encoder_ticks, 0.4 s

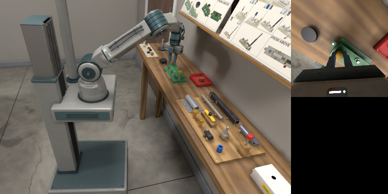R joints 1 51 58 87 -46 69 -168, 536 314 68, 0 -1 -100, 80 -60 1, 24. Torso joints 447. Base. Camera 248 -942 679, 8 81 -58, 100 -6 6
2062,2634,2708,3033,1526,2829,136,24,447,0,0,2048

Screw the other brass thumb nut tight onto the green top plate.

2021,2591,2623,3033,1596,2793,496,14,447,0,0,2048
